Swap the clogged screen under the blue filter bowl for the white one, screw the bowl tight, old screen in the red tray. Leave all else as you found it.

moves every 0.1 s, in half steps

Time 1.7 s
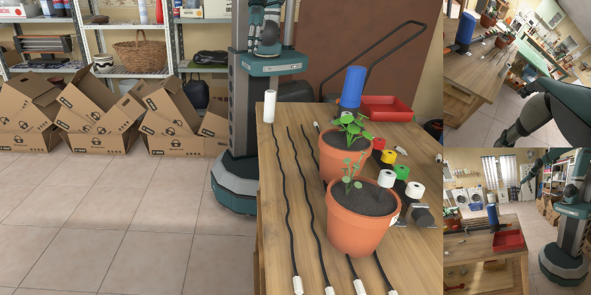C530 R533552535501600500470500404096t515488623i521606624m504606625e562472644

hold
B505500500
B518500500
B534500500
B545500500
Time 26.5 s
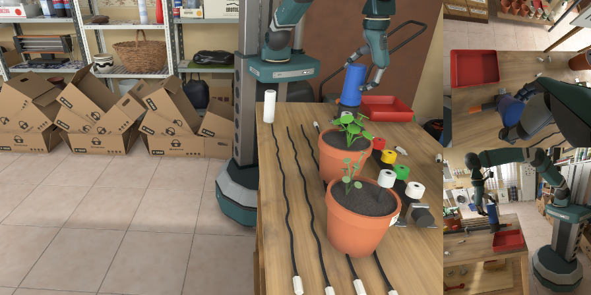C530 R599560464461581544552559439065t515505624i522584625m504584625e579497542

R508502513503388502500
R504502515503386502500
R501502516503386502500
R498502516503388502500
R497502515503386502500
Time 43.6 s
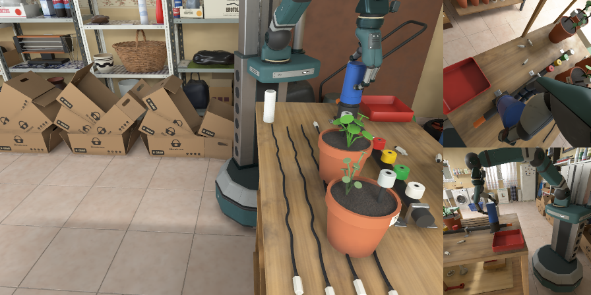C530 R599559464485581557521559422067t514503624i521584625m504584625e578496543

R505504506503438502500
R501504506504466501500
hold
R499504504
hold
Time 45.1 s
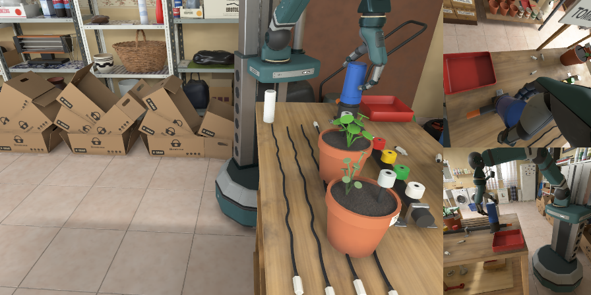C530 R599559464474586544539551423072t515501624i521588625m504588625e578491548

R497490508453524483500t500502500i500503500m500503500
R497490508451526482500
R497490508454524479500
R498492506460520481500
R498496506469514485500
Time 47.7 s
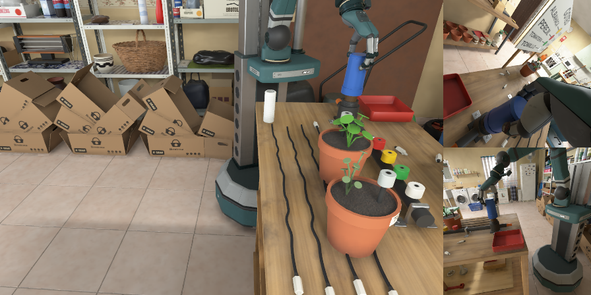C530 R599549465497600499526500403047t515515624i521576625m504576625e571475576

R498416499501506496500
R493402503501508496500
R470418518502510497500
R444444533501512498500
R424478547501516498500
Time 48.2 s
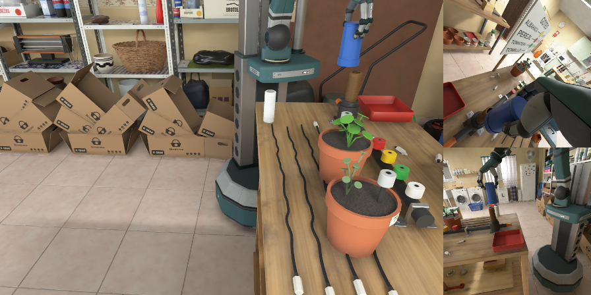C530 R593530468500600500518500402047t515515624i521576625m504576625e568472583

R413508553500518500500
R410528553500518500500
R414544551502518501500
R428566542502514501500
R445586529502512501500
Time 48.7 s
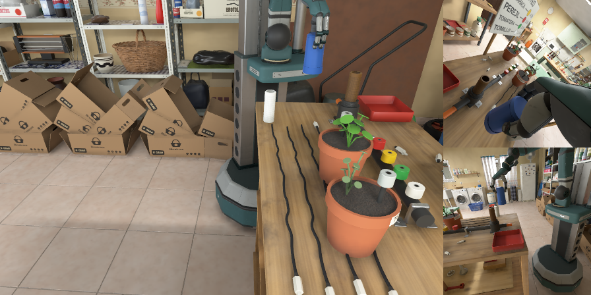C530 R570541483500600500501500400047t515515624i521576625m504576625e565470598

R463600517
R479604509499504502500
R489590505
R496570502500500500500
R498552499
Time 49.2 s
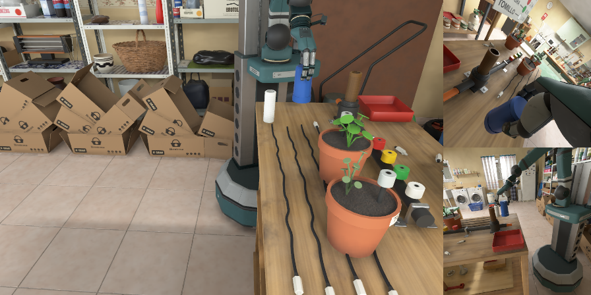C530 R566565485500600500498500400047t515515624i521576625m504576625e565471592

R498536499
R499518502
hold
hold
hold
R501514498503496502500
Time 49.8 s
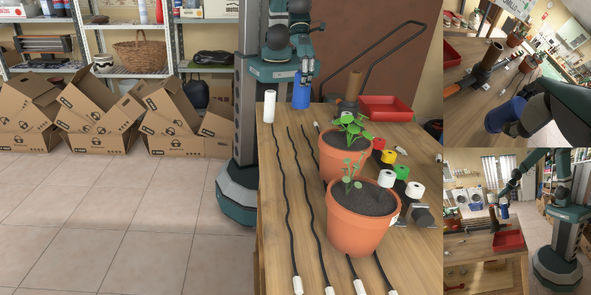C530 R566569485500600500498500400047t515515624i521576625m504576625e565471590

R501526498506492505500
R501528498505494504500
R500520500
R502514501
R500510500
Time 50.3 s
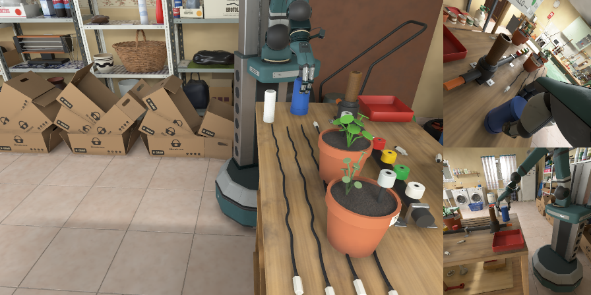C530 R566575485497600503502503400047t515515624i521576625m504576625e565472585

hold
hold
hold
R500502500t500507500i500495500
Rt500502500i500498500m500499500
Rt500499500i500501500m500501500
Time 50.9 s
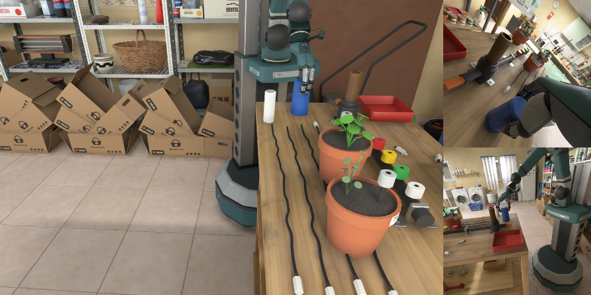C530 R566575485497600503502503400047t515514625i521576625m504576625e565472585

Rt500497500i500504500m500504500
Rt500496500i500506500m500506500
Rt500492500i500510500m500509500
Rt500495500i500507500
hold
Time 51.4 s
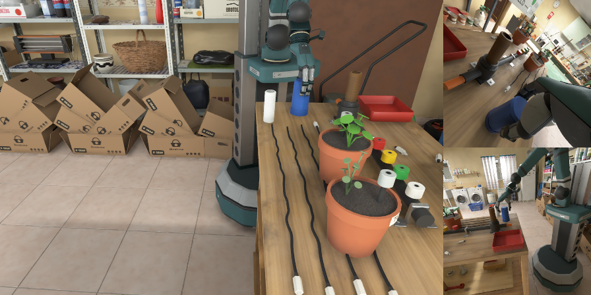C530 R566575485497600503502503400063t514507625i521585625m504585625e565472585

hold
hold
R500496500
R500482500t501501500
R500462500498502499500
R501432498497502498500
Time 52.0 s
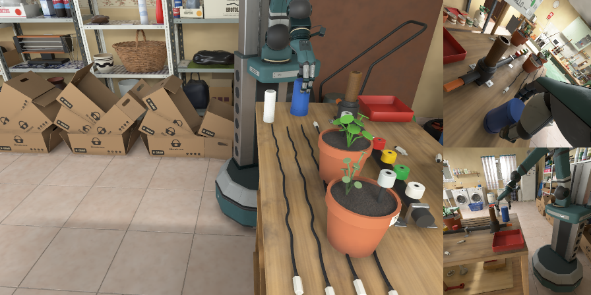C530 R566571485498600502501502400064t515507624i521586625m504586625e565472587

R506410495497502498500
R527410483497498498500
R551426470498492499500
R572450455498486499500
R583470449500484500500
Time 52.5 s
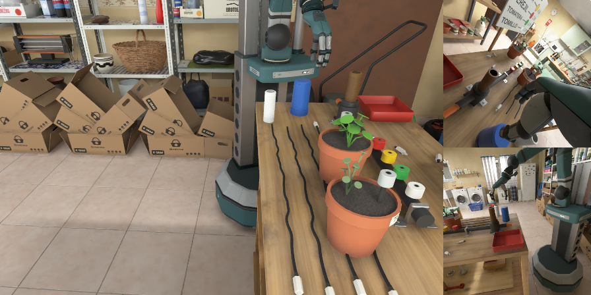C530 R574552480500600500505500400064t515507624i521586625m504586625e566471591

R590480447500482500500
R589482448500484500500
R576490456498486499500
R561502467498490499500
R538514481
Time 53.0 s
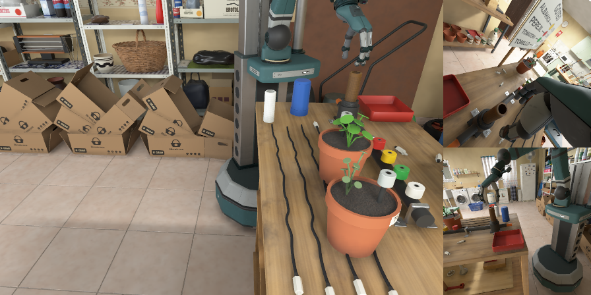C530 R596547466499600500520500402064t515507624i521586625m504586625e570474578

R517520493
R506514499
hold
hold
hold
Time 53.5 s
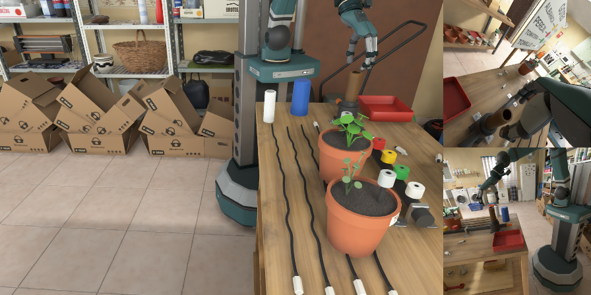C530 R598550465500600500521500402064t515507624i521586625m504586625e571475576

R500520500t500506500i500494500m500494500
R500538500t500512500i500488500m500488500
R500548500i500488500m500488500
R500548500t500511500i500488500m500488500
R500538500t500510500i500488500m500489500
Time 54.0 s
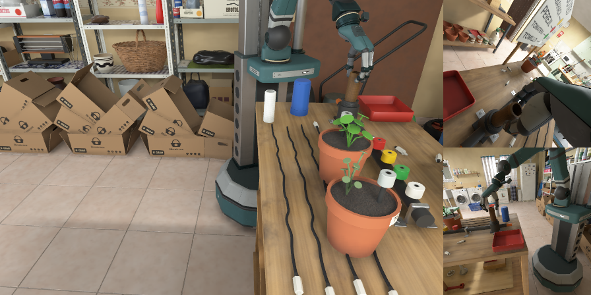C530 R599561465500600500521500402037t515520625i521572625m504572625e571476573

R500524500t500510500i500495500m500495500
R500512500t500503500i500495500m500495500
R500506500i500498500m501500500
Rt500503499i500495499m500498500
Rt500506498m500499499
Rt500509498i500493498m500496499
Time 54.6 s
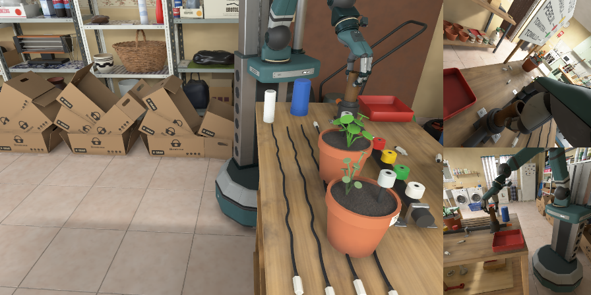C530 R599563465500600500521500402028t515524625i521567625m504567625e572476572

hold
hold
R500498500i499494499
R500490500t501508498
R500478500
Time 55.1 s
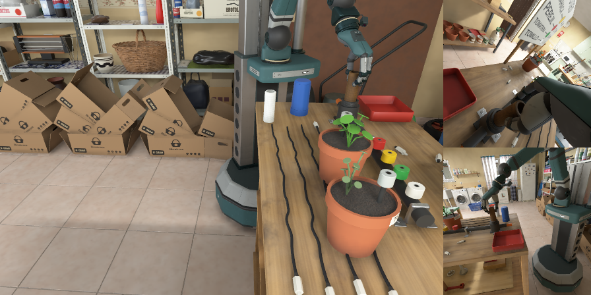C530 R599563465500600500521500402027t515524624i521566625m504566625e571476572

R502462501500498500500
R509452504
R533456516500492500500
R561468529500486500500
R579486537500482500500
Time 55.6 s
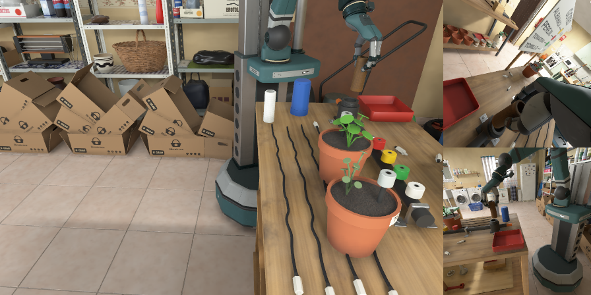C530 R605552468500600500527500404027t515524624i521566626m504566625e572474577

R585498539500482500500
R587504540501482498500
R590508540500480500500
R585520539500482500500
R576536535501484498500
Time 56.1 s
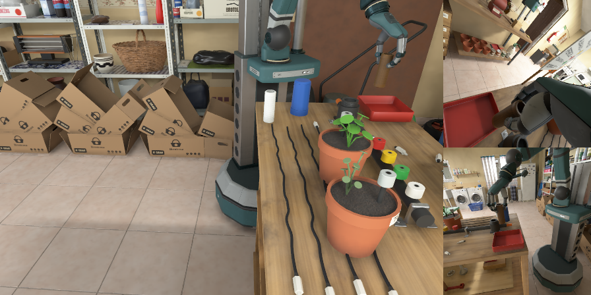C530 R628554479500600500543500410027t515524624i521566626m504566625e576474579

R553548526501490498500
R529550514500494500500
R513540507
R505530504
R502516501
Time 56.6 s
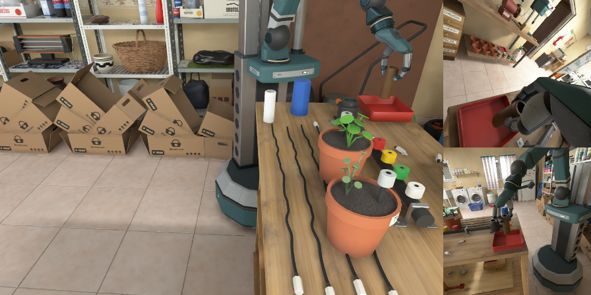C530 R635565482500600500548500412027t515524624i521566626m504566625e579476576

hold
hold
hold
R500518500
R500534500
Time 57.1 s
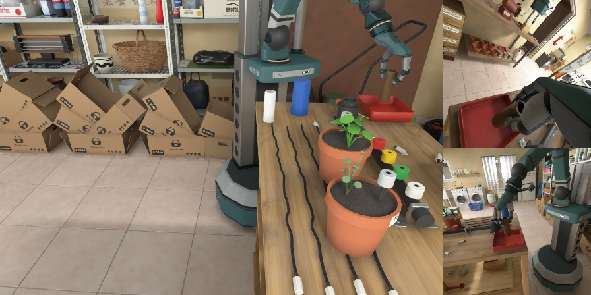C530 R635569482500600500548500412027t515524624i521566626m504566625e580476575

R500542500
R500538500
R500528500
R500520500t502508499
R500512500
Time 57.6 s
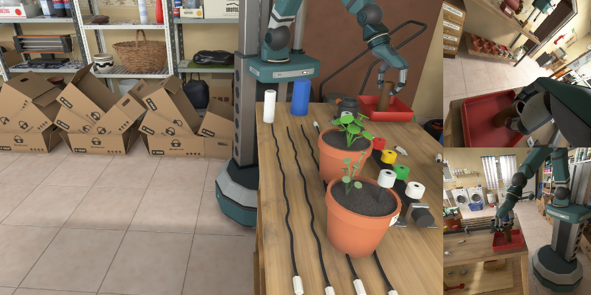C530 R635576482500600500548500412027t515524624i521566626m504566625e582478572

R500506500
R500504500
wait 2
Rt500504499i500497499m500499499
Rt500501500i500500501m500500501
Rt500498500i500502500m500502500
Rt500496500i500504500m500505500
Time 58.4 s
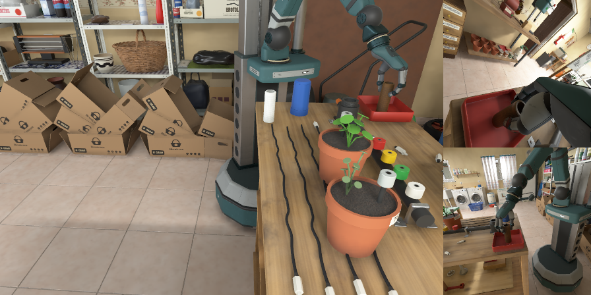C530 R635577482500600500548500412029t516523625i521567626m504567626e582478571

Rt500490500i500512499m500512499
Rt500482499i500520499m500517500
Rt499487500i500516500m500516500
Ri500509500
Ri500502500m500504500
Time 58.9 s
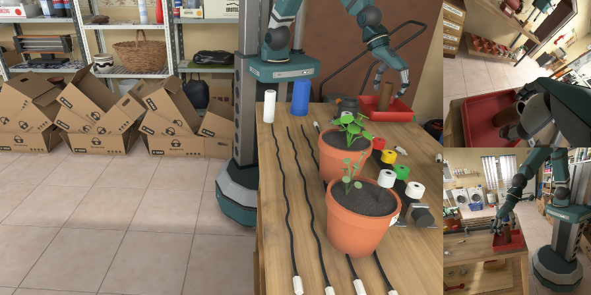C530 R635577482500600500548500412065t515507624i521586625m504586625e582478571

hold
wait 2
R500490500t500501500
R500472500
R497446500
R493418500500502500500
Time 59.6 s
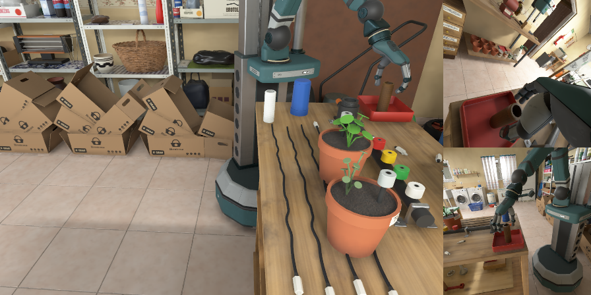C530 R635571482500600500548500412064t515507625i521586625m504586625e581477574

R470420498500506500500
R433450491500514500500
R406478487502518501500
R396492484502520501500
R393498484500522500500
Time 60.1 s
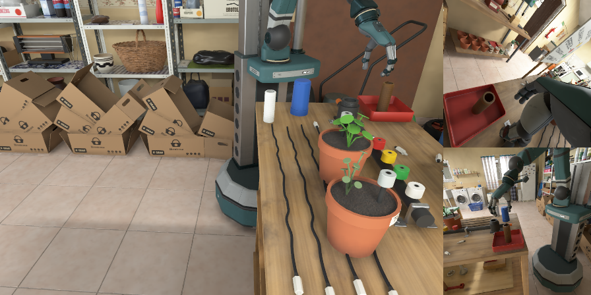C530 R617559480500600500536500407064t515507625i521586625m504586625e573473581

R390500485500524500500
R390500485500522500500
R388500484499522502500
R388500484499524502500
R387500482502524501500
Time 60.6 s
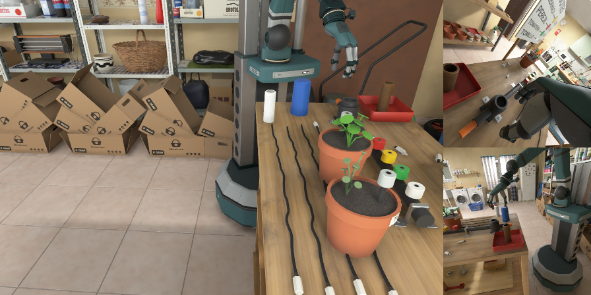C530 R589559476501600500515500401064t515507625i521586625m504586625e568472585

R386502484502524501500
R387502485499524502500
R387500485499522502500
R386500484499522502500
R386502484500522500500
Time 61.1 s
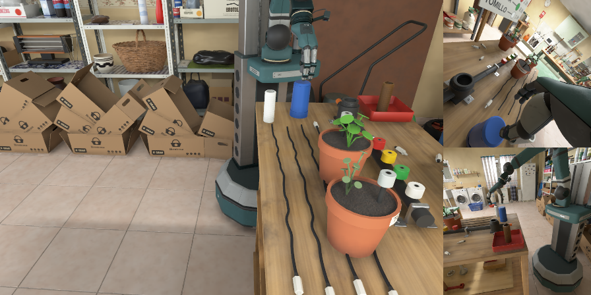C530 R561559472500600500493500400064t515507625i521586625m504586625e564473582

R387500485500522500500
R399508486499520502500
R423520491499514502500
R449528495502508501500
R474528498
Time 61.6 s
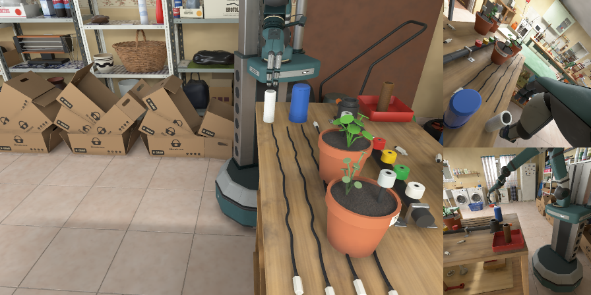C530 R540562469500600500478500402064t515507625i521586625m504586625e559474577

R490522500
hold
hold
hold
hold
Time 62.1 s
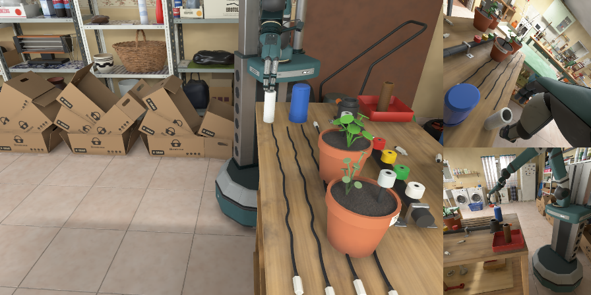C530 R538565469500600501478501402064t515507625i521586625m504586625e559475575

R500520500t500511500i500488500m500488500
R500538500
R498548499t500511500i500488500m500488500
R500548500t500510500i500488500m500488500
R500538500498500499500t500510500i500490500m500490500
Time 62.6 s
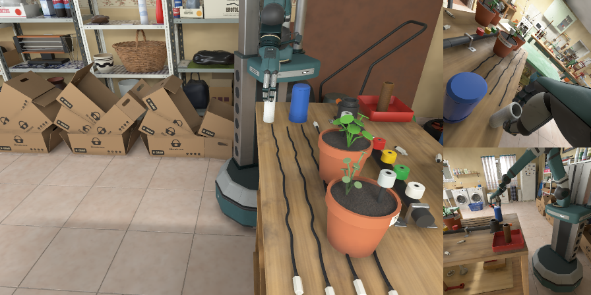C530 R538576469500600501478501403034t515521625i521570626m504570625e558477571

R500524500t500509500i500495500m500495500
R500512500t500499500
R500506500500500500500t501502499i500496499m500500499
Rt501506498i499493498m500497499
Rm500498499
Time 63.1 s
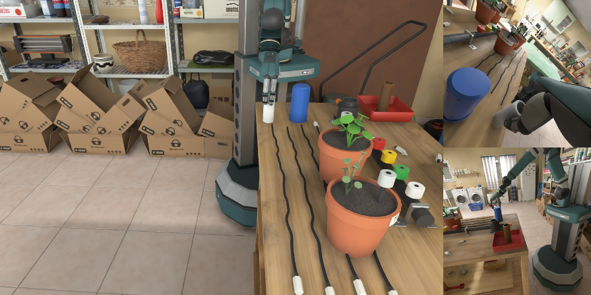C530 R538578469500600500478500403028t515524624i521566625m504566625e557477570

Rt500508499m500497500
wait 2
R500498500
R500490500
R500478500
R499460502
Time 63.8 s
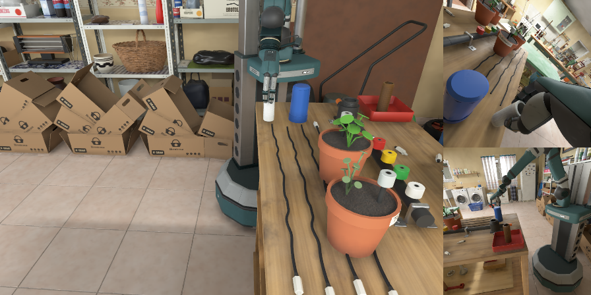C530 R538576469500600500478500403027t515524625i521566625m504566625e557477571

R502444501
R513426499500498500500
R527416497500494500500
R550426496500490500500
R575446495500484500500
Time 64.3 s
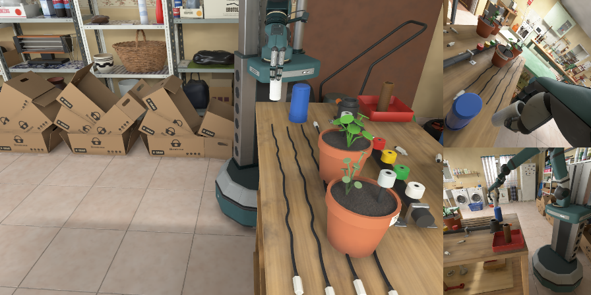C530 R543557469500600500482500402027t515524625i521566625m504566625e560474579

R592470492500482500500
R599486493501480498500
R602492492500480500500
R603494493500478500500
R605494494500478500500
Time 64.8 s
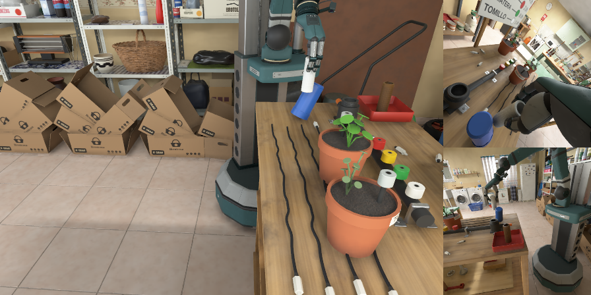C530 R568552467499600500501500400027t515524625i521566625m504566625e565473580

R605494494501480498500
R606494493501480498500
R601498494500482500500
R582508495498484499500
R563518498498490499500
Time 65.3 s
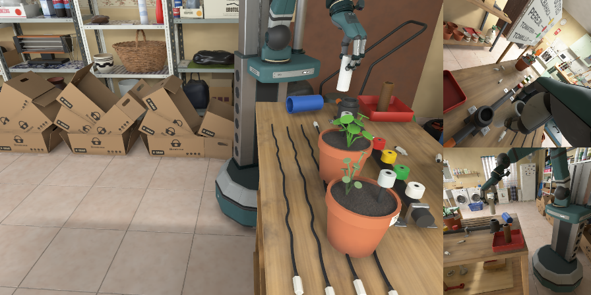C530 R593552465499600500518500402027t515524625i521566625m504566625e570475576

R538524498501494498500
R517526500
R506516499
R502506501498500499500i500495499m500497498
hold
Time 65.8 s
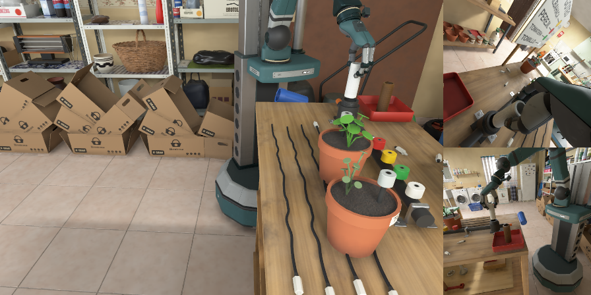C530 R598557465500600500521500402027t515524625i521566625m504566625e571475574

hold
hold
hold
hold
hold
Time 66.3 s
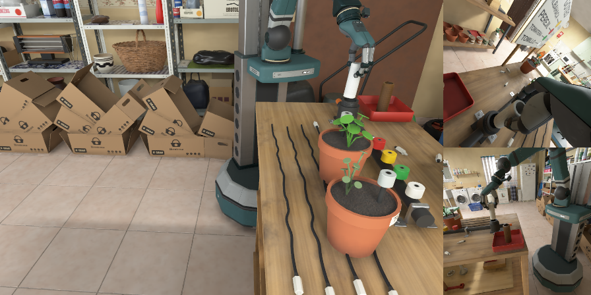C530 R599557465500600500521500402027t515524625i521566625m504566624e571475574

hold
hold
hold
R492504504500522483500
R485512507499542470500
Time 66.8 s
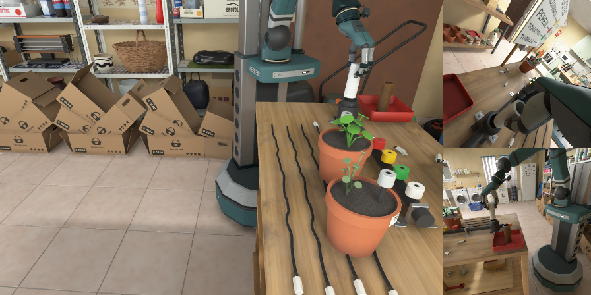C530 R598557465505600500514499401027t515524625i521566625m504566624e571475575

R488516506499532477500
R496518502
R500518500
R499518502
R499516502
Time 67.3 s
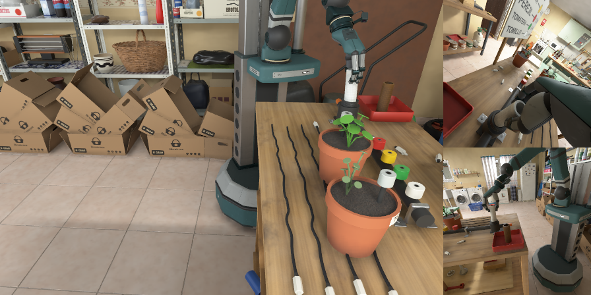C530 R597562466515599498500498400027t515524625i521566625m504566624e570475575

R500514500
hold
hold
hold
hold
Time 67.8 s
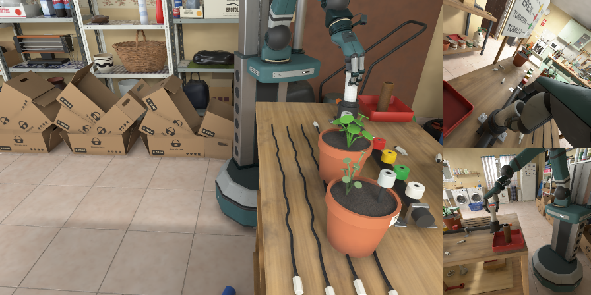C530 R597563466515599498500497400027t515524625i521566625m504565624e570475575

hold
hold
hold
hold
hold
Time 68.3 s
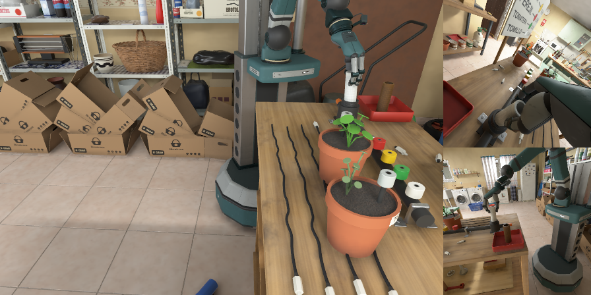C530 R597563466515599498500497400027t515524625i521566625m504565624e570475575

Rt500505499i500497500m500499500
Rt500501500i500499500
Rt500498500i500501500m500501500
Rt500496500i500503500m500504500
Rt500494500i500507500m500507500
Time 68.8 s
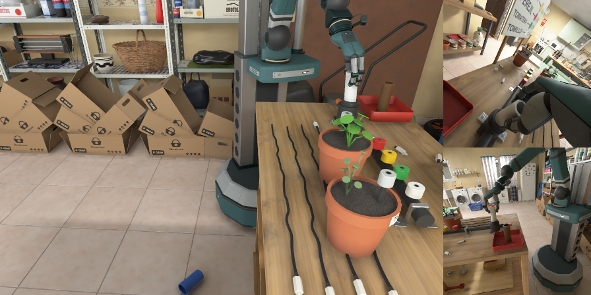C530 R597563466515599498500498400031t515522625i521568625m504567624e570475574

Rt500483499i500521499m500520500
Rt500476500i500527500m500527501
hold
Ri500511500
Rm501504500
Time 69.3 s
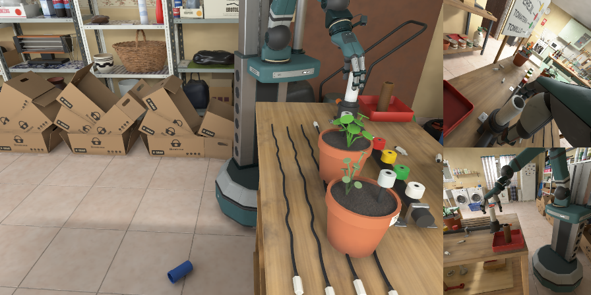C530 R597564466515599498500498400083t515497625i521596626m503595626e570475574

hold
Rt501501500
R500494500
R501480498
R501458498
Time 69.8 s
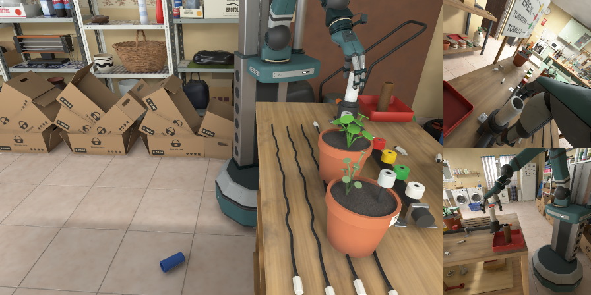C530 R597562466515599498500498400084t515498625i521596626m504596626e570475575

R498428499
R488418506500500503500
R456448527500500507500
R428484545502500511500
R415506552502500511500
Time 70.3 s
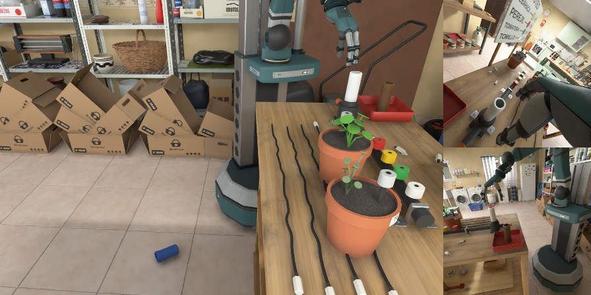C530 R589548471510599498501498400084t515498625i521596626m504596626e567472585

R413516553502502511500
R413526553503504512500
R420534546503504512500
R442544532
R464548519501502506500
